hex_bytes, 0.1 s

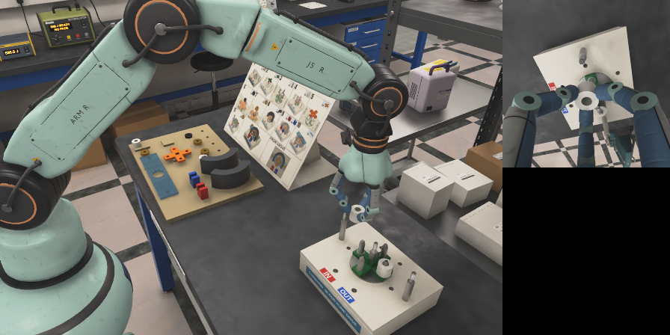R 199 514 578, 0 100 0, 95 0 -30, 21, tips 0 -18 146, 17 10 146, -16 9 146. Base. Camera 691, -2 58 82, 100 3 0

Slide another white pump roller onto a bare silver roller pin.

7D88F7850800800800F46800800800800800800800800800800800800
